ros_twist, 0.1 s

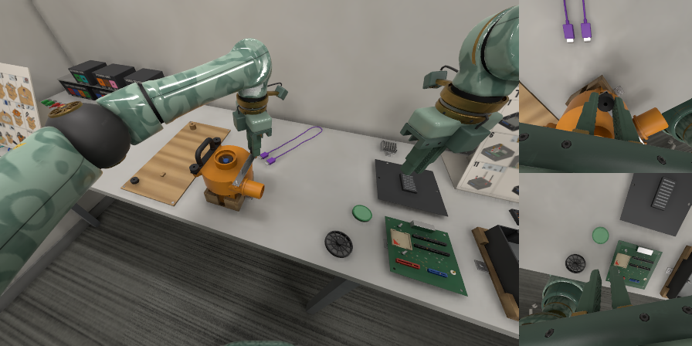R 441 -303 1019, 0 -2 -100, 17 -99 2, 14. L 582 15 946, 0 0 -100, -92 -40 0, 22. Base. Head 0 48. Camera 178 0 1293, 67 0 -74, 0 -100 0

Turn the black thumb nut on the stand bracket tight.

right_twist: {linear: {x: 0.000, y: 0.000, z: 0.000}, angular: {x: 0.00, y: 0.00, z: 0.00}}
right_gripper: {position: 0.014}
left_twist: {linear: {x: 0.008, y: 0.001, z: 0.010}, angular: {x: 0.01, y: 0.01, z: 1.50}}
left_gripper: {position: 0.013}
cmd_vel: {linear: {x: 0.000, y: 0.000}, angular: {z: 0.00}}
head: {pan: 0.00, tilt: 0.00}
